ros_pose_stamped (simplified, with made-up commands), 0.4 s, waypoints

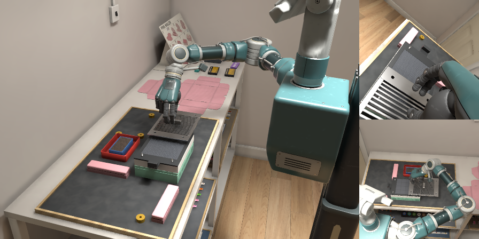R 481 -132 159, 0 -1 -100, -13 99 -1, 29, tips 15 25 124, 24 69 126, 6 69 125, -10 41 64, -21 39 59. Base. Camera 20 855 743, 35 -81 -48, -91 -41 2
pose: {position: {x: 0.4805, y: -0.1321, z: 0.1592}, orientation: {x: 0.067, y: -0.998, z: 0.006, w: 0.001}}
gripper: {position: 0.0288}
thumb: {thumb_x: 0.0150, thumb_y: 0.0251, thumb_z: 0.1243}
index: {index_x: 0.0238, index_y: 0.0690, index_z: 0.1255}
middle: {middle_x: 0.0062, middle_y: 0.0687, middle_z: 0.1253}
ring: {ring_x: -0.0097, ring_y: 0.0410, ring_z: 0.0644}
little: {little_x: -0.0214, little_y: 0.0387, little_z: 0.0592}
base: {forward: 0.0000, left: 0.0000, turn_left: 0.000}

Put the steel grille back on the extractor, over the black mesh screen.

pose: {position: {x: 0.4870, y: -0.1784, z: 0.1525}, orientation: {x: 0.066, y: -0.998, z: 0.021, w: -0.005}}
gripper: {position: 0.0302}
thumb: {thumb_x: 0.0150, thumb_y: 0.0248, thumb_z: 0.1240}
index: {index_x: 0.0241, index_y: 0.0687, index_z: 0.1254}
middle: {middle_x: 0.0061, middle_y: 0.0689, middle_z: 0.1251}
ring: {ring_x: -0.0097, ring_y: 0.0400, ring_z: 0.0657}
little: {little_x: -0.0213, little_y: 0.0388, little_z: 0.0595}
